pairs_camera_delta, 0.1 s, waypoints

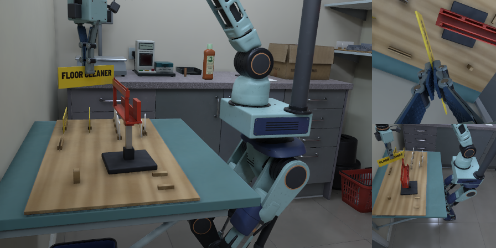R -274 -159 967, -6 96 26, 80 20 -56, 1. Base. Camera 380, 5 -97 -26

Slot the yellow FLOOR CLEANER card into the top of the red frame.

position x=+25 y=-13 z=-17 rotation rx=+0.8 ry=-16.9 rz=-4.5 grip=-1 | base forward=-1 left=+0 turn_left=+0.0
